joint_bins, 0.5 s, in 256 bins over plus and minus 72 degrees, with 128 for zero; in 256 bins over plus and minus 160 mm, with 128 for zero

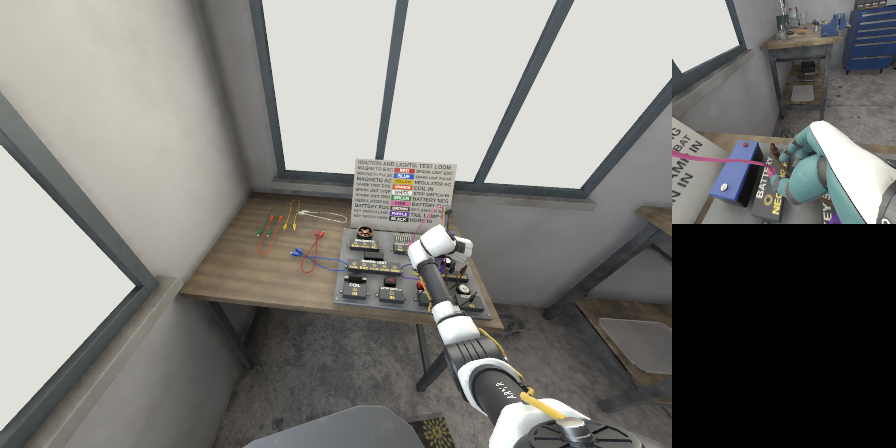R joints 25 25 69 -24 -74 130, 538 -565 87, 61 -28 -74, -46 -89 -5, 9, tips 15 30 124, 15 65 126, 7 43 74, -10 40 66, -21 39 60. Torso joints 372. Base. Camera 92 -10 666, 74 -20 -64, -25 -97 1

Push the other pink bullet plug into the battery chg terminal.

125 116 154 119 111 116 23 128 128 128 128 128 128 128 128 128 128 128 128 128 128 128 128 128 128 128
